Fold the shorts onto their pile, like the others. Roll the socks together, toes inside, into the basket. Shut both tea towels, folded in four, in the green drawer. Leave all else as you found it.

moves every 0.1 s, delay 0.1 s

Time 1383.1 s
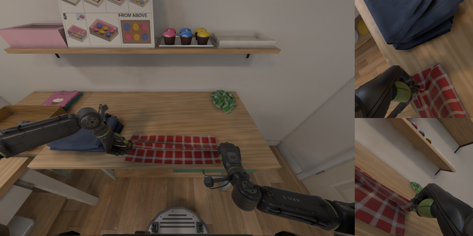C546 R550628316504583556504444583000t514548624i523552626m503550627r487547621l472549609e621596248 L443628324575566508565425514000t516455623i523448626m505453626r488453622l472451609e375560268 E500546

R500507493506501500500 L500505494501502501500
R500507492506501500500 L500505494502503501500
R500506492506501500500 L500505493
R499506493506500500500 L499504494501502501500
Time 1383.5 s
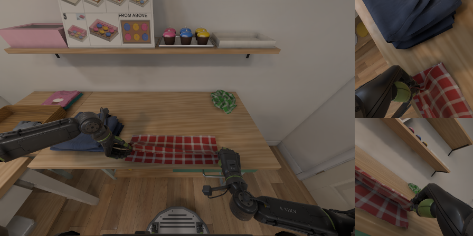C546 R550632313505577564505436576000t514548624i523552626m503549626r487547621l472549609e620599244 L442632321574567507566426511000t516455623i523448626m505453626r488453622l472451609e374561266 E500546

R500504495504500500500 L500502496
hold
hold
hold
hold
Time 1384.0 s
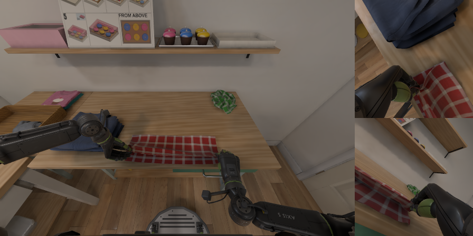C546 R549633312505574567505433574000t514548624i523552626m503549626r487547621l472549609e619600243 L442632320574567506567426510000t516455623i523448626m505453626r488453622l472451609e374561266 E500546

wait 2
R500499499
L500499498
R500501499501499500500 L500500496501501502500
R500503498502499500500 L500501495501501503500
R500503498502499500500 L500502494500501503500
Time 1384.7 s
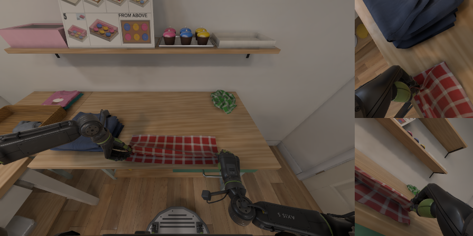C546 R549633312505574567505433574000t514548624i523552626m503549626r487547621l472549609e619600243 L442633320573568506567427509000t516455623i523448626m505453626r488453622l472451609e374561265 E500546

R500503498502498501500 L499502494499502503500
R500503498 L499502494500502504500
R500503498502499500500 L500502494500501504500
R499503498502499500500 L500502494500501503500
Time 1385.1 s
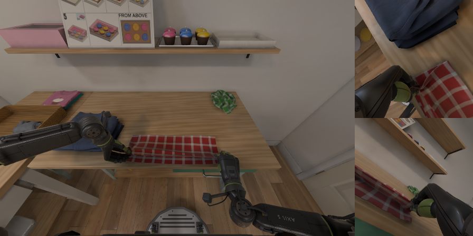C546 R549635312503572569504431572000t514548624i523552626m503549627r487547621l472549609e620600242 L442634318570571505571430508000t516455623i523448626m505453626r488453622l472451609e374562266 E500546

R499503498502499500500 L500502494500501503500
R500501499501499500500
hold
hold
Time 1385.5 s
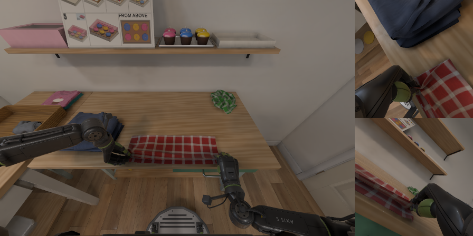C546 R549636312502571571502429571000t514548624i523552626m503549627r487547621l472549609e619600242 L441635316567574504574433507000t516455623i523448626m505453626r488453622l472451609e374562266 E500546

hold
hold
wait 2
Rt505530485i496478490m502489494 Lt503472485i496521490m500509494
Rt504515492i497488494m501498496r500507501l499506501 Lt502486493i498508497m500500498r499493500l499494501
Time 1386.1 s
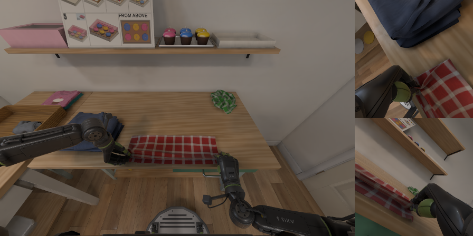C546 R549636312502571571502429571000t514548624i523552626m503550627r487547621l472549609e619600242 L441635316567574504574433507000t516455623i523448626m505453626r488453622l472451609e374562266 E500546

Rt502492499i499505499m501509498r500513501l499515501 Lt500507500i498494499m498486501r499483502l499484501
Rt502482501i500513500m500516500r500517501l500520500 L500498499t499520502i500486500m498483500r500483500l499481500
Rt502479502i498515500m500513500r501511500l501513499 L500498499499500500500t499522502i499485500m499486500r501490499l501488499
Rt500482501i499511499m500510500r500509499l501507499 Lt499515501i499489499m500490499r501493499l501494499
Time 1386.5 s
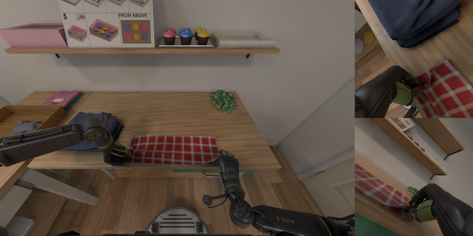C546 R549636312502571571502429571010t515537624i522561626m504562626r487562622l471566610e619600242 L441635316567574504574433507013t515467624i522439626m504438626r487437622l471434610e374562266 E500546

R500499499500501500500t500492500i499504499 Lt500504500i499496499m500496500l501497499
R501498499500500500500m500502500r500503500 L500498499i500500499
R505499498500498500500 L497498499l500499500
R510499497500496500500 L493498499t500499500
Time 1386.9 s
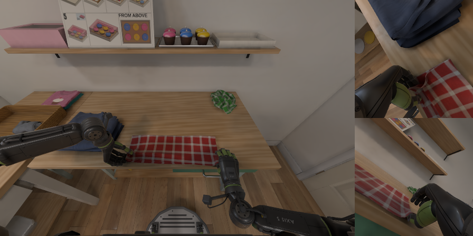C546 R550636311502571571502429571028t515525624i521568625m504568625r488569622l472570609e620599241 L441635316567574503574433507028t515475624i521432625m504432625r488431622l472430609e374562266 E500546

R511500496500495500500t500501500 L492498500
R511500497500494500500 L492498500
R512500497500494500500 L492498499
R512498497500494500500 L491498499
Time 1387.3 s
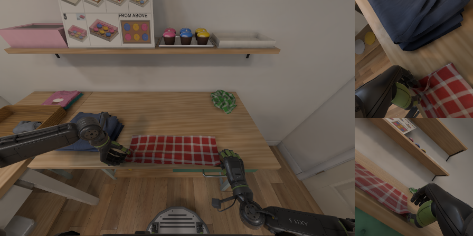C546 R554636311497571570497429571027t516526624i521568625m504568625r488569622l472570609e624593240 L438634316567574503574433507027t515474624i521432625m504432625r488431622l472430609e373561264 E500546

R513494500500490500500 L491494500
R515490503499485500500 L491489500
R516488504498483499500 L492487500
R516488504498483499500 L492487499
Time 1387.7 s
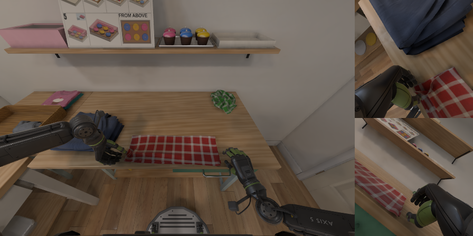C546 R559634311485572568484430570027t515526624i521568625m504568625r488569622l472570609e631579238 L434631316567574503574433508027t515474624i521432625m504432625r488431622l472430609e372560261 E500546

R516488504498483499500 L491487499
R515489503498484499500 L492489499
R510493501498490500500 L495493500
hold
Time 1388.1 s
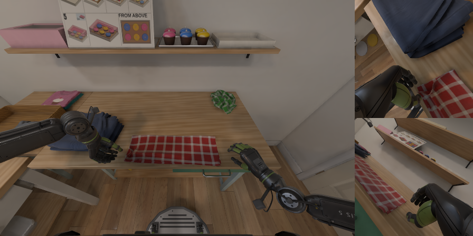C546 R565629312471574560467433566027t515526624i521568625m504568625r488569622l472570609e635562236 L430627316567574503574433507027t515474624i521432625m504432625r488431622l472430609e371558258 E500546

hold
hold
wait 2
R499500500
hold
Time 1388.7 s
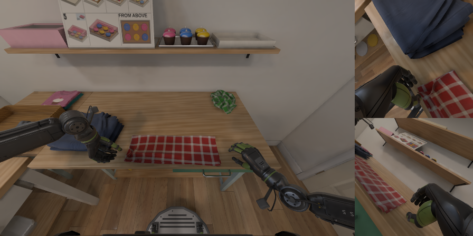C546 R565629312470574560467433566027t515526624i521568625m504568625r488569622l472570609e635560235 L430626316567574503574433507027t515474624i521432625m504432625r488431622l472430609e371558258 E500546

hold
hold
R497496504496501498500t500487500i500512500m500512500r500511500l501510500 L503495502506505501500t500512500i500488500m500488500r500489500l501490500
R494493508493501496500t500486500i500513500m500513500l500514500 L505490505512509503500t500513500i500487500m500486500l500486500
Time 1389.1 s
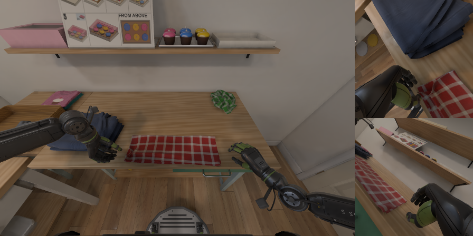C546 R565629313471576558467435568033t515523624i521571625m504571626r488571622l472573609e635560236 L430626317567574504574433503033t515477624i521429625m504429626r488428622l473427609e370558257 E500546

R493491508491501495500r500511500l500511500 L506488506515511503500t500511500r500490499l500489500
R493491508491502495500 L506489505515511503500
R493491508491502496500 L506489505514511503500
R493492509491502496500 L506489505514511503500
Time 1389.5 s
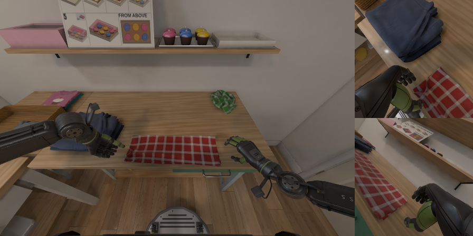C546 R562626316477584549464445576054t515512624i521581625m504581625r488582622l472584609e635559236 L433622319564576509576438480054t515487624i521419625m504418625r488419621l472416609e370558255 E500546

R493492509491501496500 L506489506515511502500
R493492509491501496500 L505489506515511502500
R493492508491502496500 L505489505514511503500
R492493508491502495500 L506489505514511503500
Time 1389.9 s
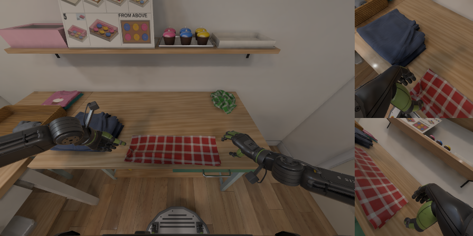C546 R559623320482591538463458583054t515512624i521581625m504581625r488582622l472584609e634562239 L435617322563576514572448455054t515488624i521419625m504418625r488418621l472416609e369557252 E500546

R492493508491501495500 L506489505514510503500
R492493508490501496500 L506490505514511503500
R493493508490501496500 L506490505515511502500
R492493508491501496500 L506490506514511503500
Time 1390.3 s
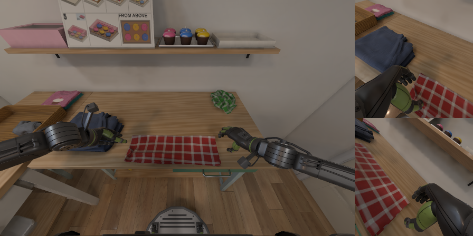C546 R556621324489596525462473588054t515512624i521581625m504581625r488582622l472584609e633567246 L438613325563575520565463434054t515488624i521419625m504418625r488418621l472416609e368557248 E500546

R490495504494498497500 L508493505512513504500
R488498500497494498500 L511497505509515505500
R487499498498493498500 L512500504508515505500
R486499498498493498500 L513499504508515506500
